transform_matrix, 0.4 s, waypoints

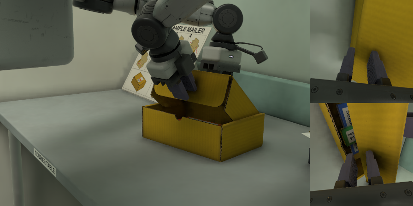R 471 130 139, 54 9 -84, 83 14 54, 20. L 609 173 114, -17 -3 -98, -97 -16 18, 26. Base. Camera -137 -636 336, 55 80 -23, 82 -57 0
right matrix: -0.168 0.828 0.535 0.471 0.986 0.142 0.089 0.130 -0.002 0.543 -0.840 0.139; gripper: 0.020
left matrix: 0.166 -0.971 -0.173 0.609 -0.986 -0.163 -0.030 0.173 0.001 0.176 -0.984 0.114; gripper: 0.026
base: 0.000 0.000 0.000

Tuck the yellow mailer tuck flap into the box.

right matrix: -0.159 0.855 0.493 0.460 0.987 0.139 0.077 0.128 -0.003 0.499 -0.867 0.104
left matrix: 0.172 -0.971 -0.167 0.602 -0.985 -0.169 -0.033 0.172 0.003 0.170 -0.985 0.101
